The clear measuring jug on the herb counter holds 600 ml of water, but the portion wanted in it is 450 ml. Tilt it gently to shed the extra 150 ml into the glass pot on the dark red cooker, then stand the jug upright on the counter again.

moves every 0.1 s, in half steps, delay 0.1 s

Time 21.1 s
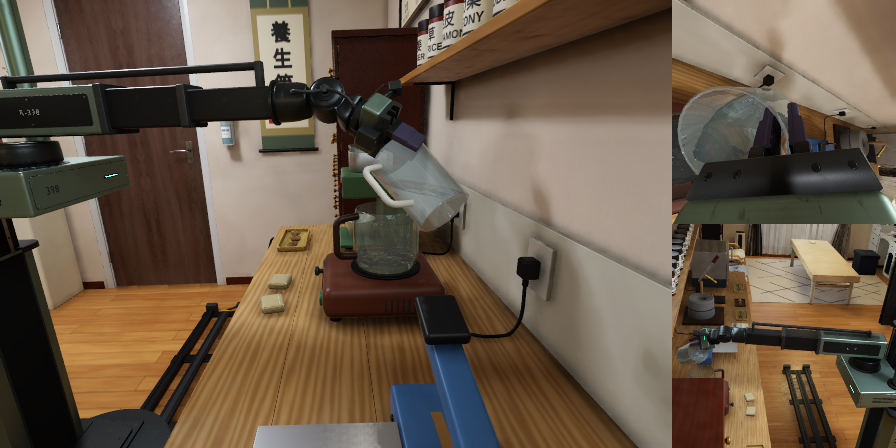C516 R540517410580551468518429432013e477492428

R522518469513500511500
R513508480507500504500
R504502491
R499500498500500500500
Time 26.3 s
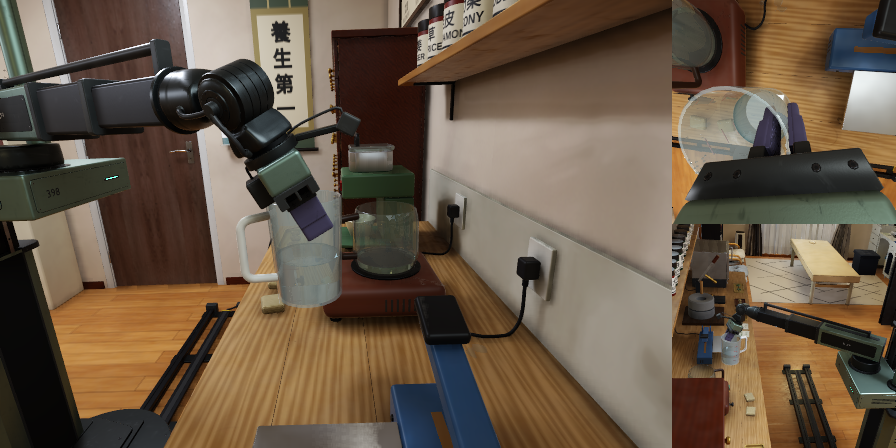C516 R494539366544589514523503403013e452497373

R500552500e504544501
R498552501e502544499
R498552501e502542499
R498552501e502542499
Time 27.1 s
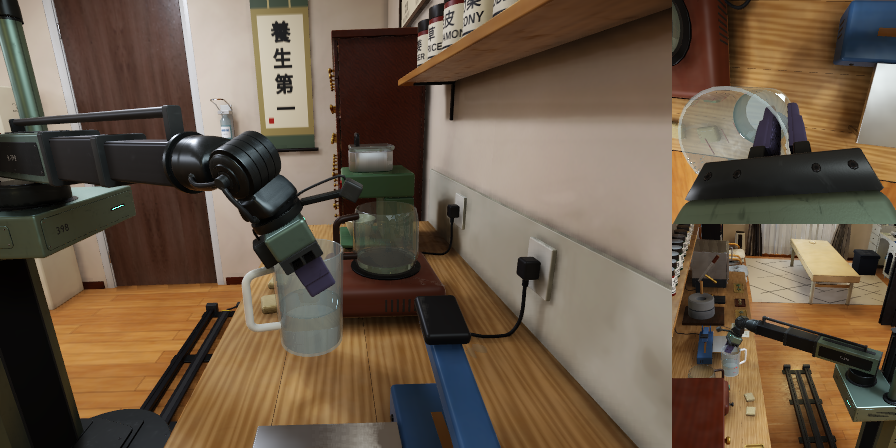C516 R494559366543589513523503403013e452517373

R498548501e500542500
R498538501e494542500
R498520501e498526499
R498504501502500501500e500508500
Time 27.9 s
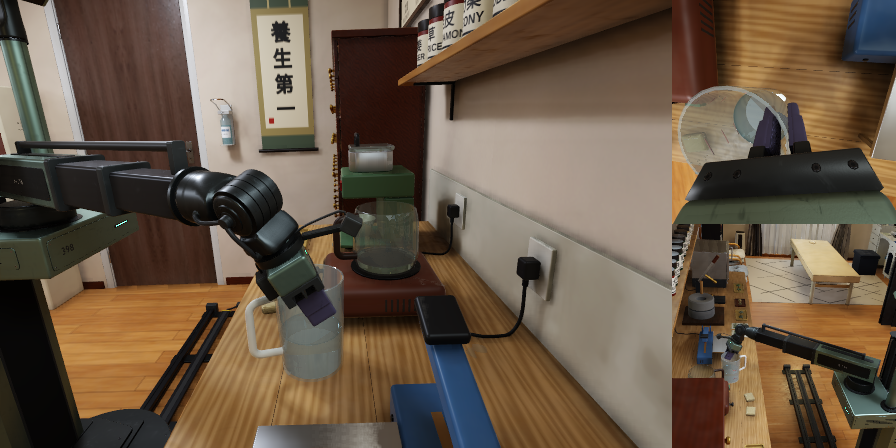C516 R494568366543589514523504403013e452525373

R500502500500500500540
R500502500500500500540
R500500500500500500540
R500500500500500500540
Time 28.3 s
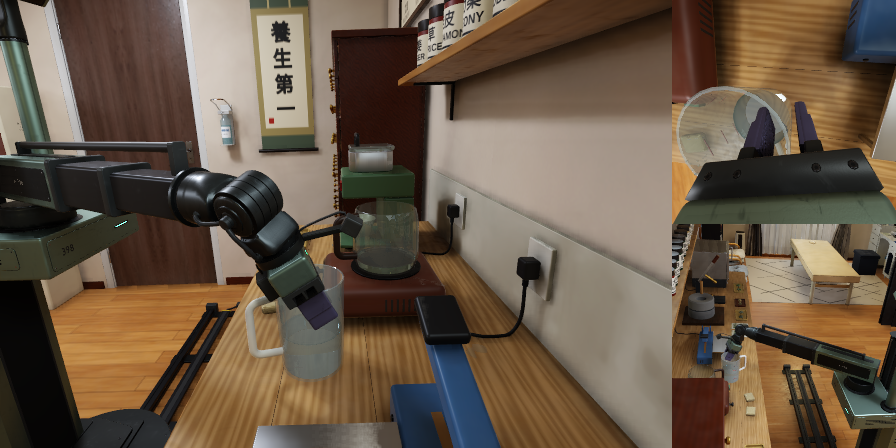C516 R494568366543589514523504403042e452525373

R500500500
hold
hold
hold
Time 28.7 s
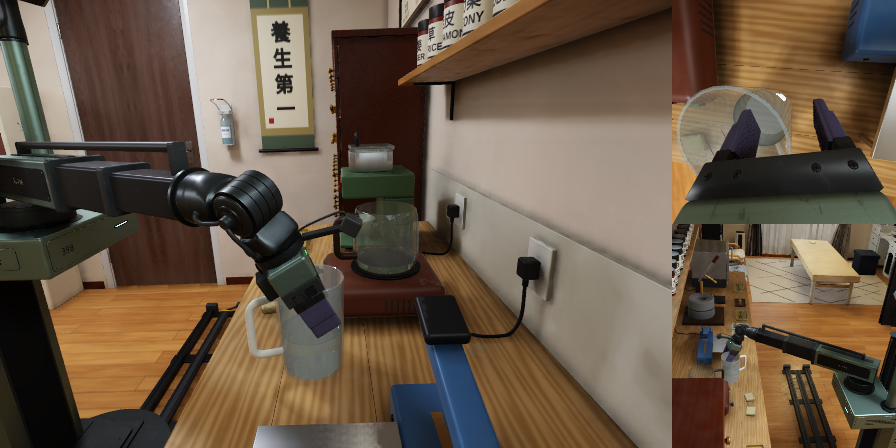C516 R494568366543589514523504403075e452525373

hold
hold
hold
hold
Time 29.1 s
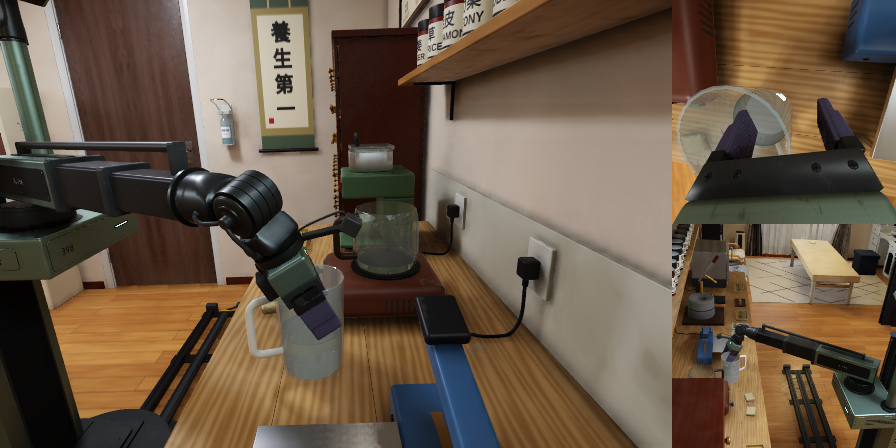C516 R494568366543589514523504403075e452525373

hold
hold
R502500499
hold
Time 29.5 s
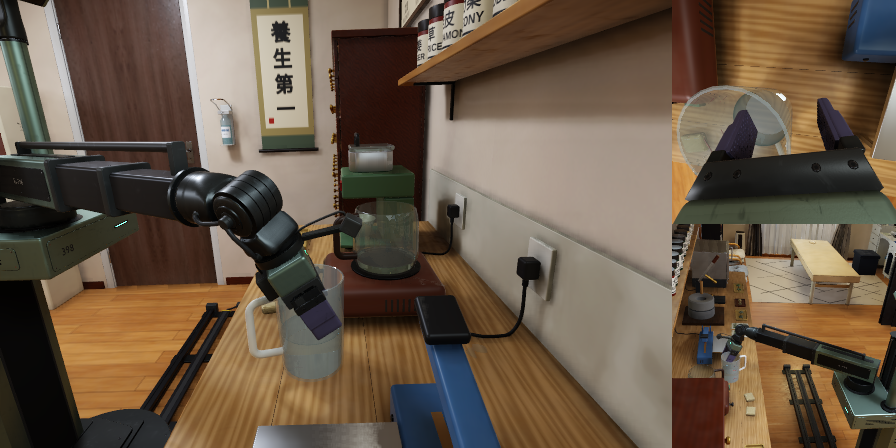C516 R494568366543589514523504403075e452525373

hold
hold
R500496500
R500488500e498488501
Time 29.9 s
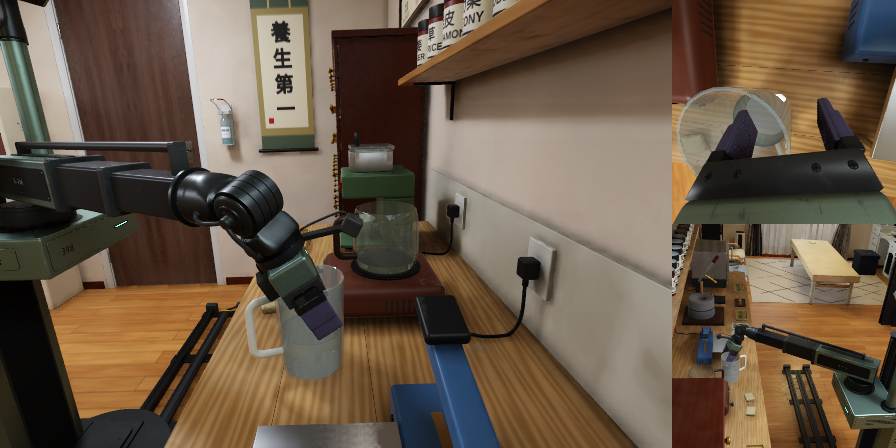C516 R494568366543589514523504403075e452525373

R500474500e498476501
R500462500e498464501
R500450500e496458499
R500442500e491456498
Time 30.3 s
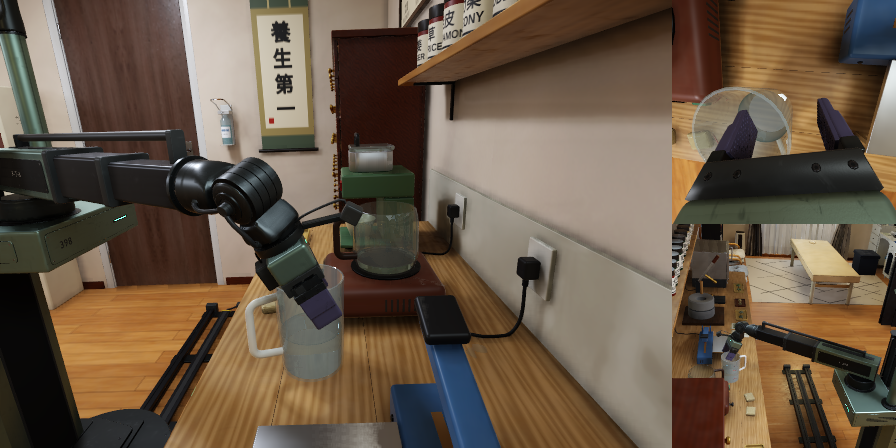C516 R494563366543589514523504403075e452520373

R500442500e494456500
R500446500e496456501
R500446500e498458501
R500446500e498458501
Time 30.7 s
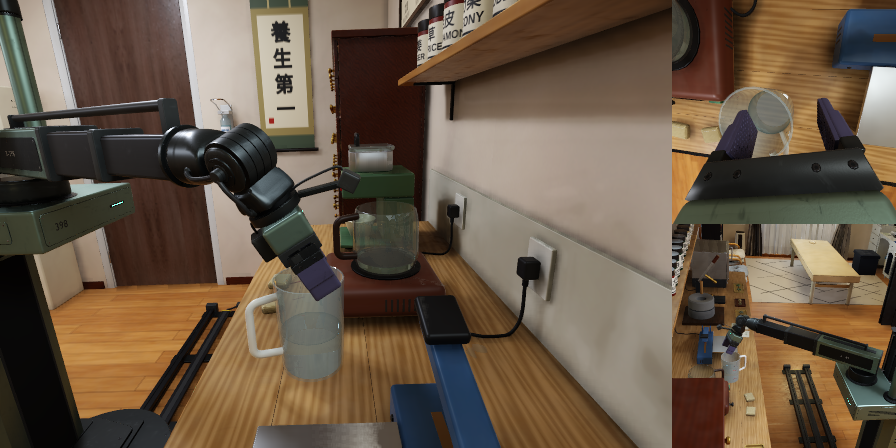C516 R494552366545588514523504403075e451507373

R500446500e498458501
R500448500e498458501
R500446500e498458501
R500448500e498458501
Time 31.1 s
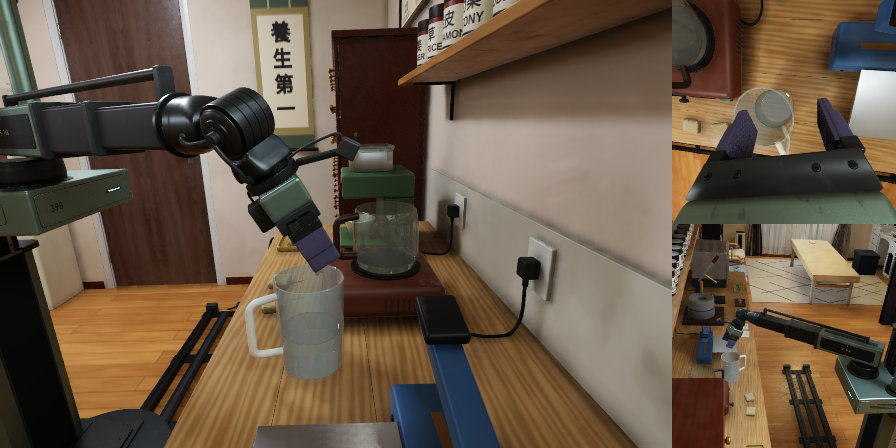C516 R494543366545588514523504403075e451500373

R500454500e500458500
R500464500e502462501
R500482500
hold
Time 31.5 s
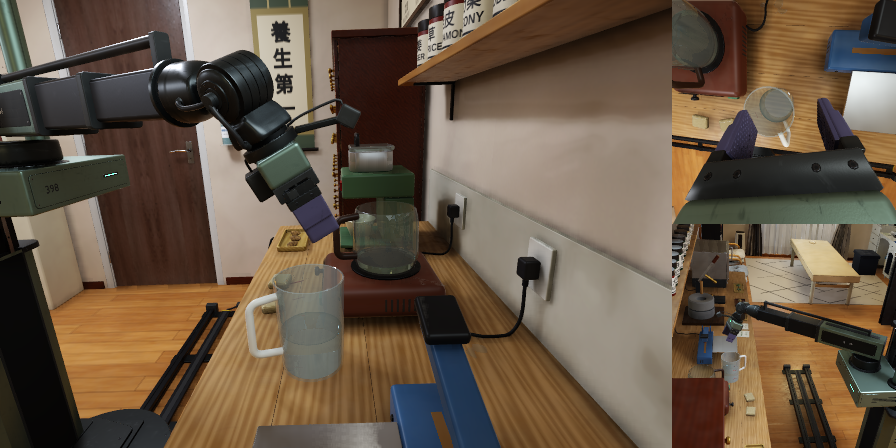C516 R494533366543589514523504403075e452490373

hold
hold
hold
hold
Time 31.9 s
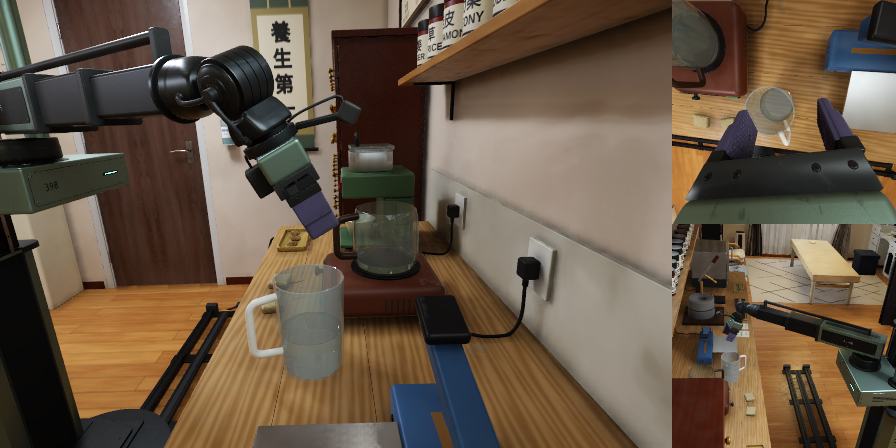C516 R494533366543589514523504403075e452490373

hold
hold
hold
hold
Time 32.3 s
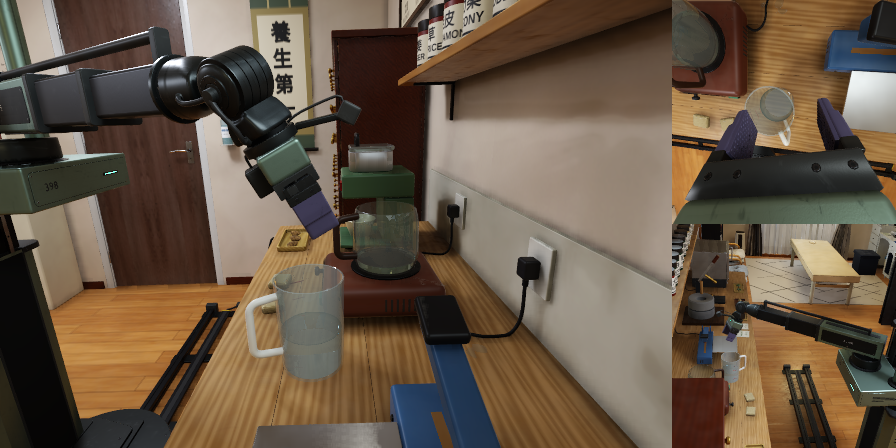C516 R494533366543589514523504403075e452490373

hold
hold
hold
hold
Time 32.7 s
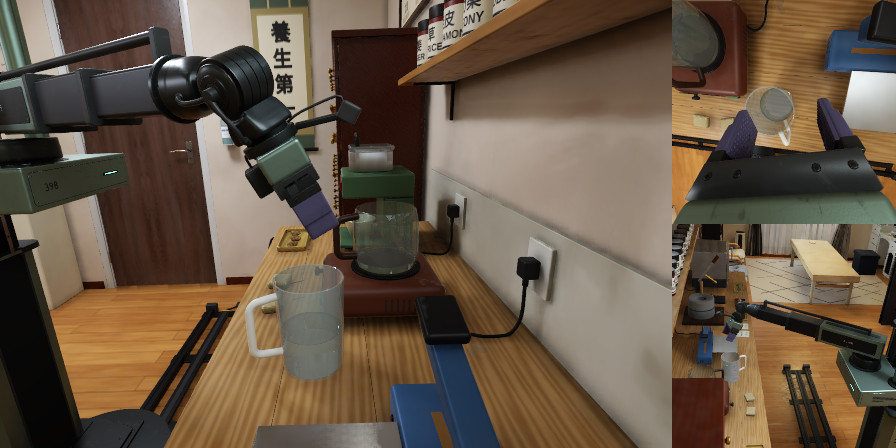C516 R494533366543589514523504403075e452490373

hold
hold
hold
hold
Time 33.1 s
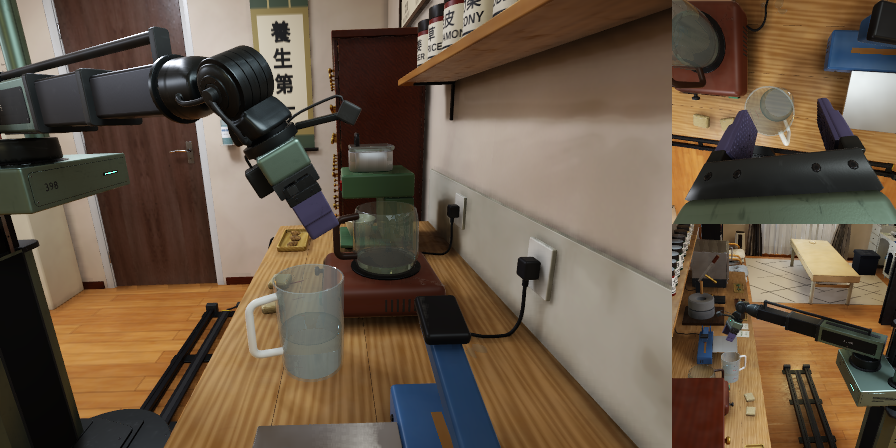C516 R494533366543589514523504403075e452490373

done
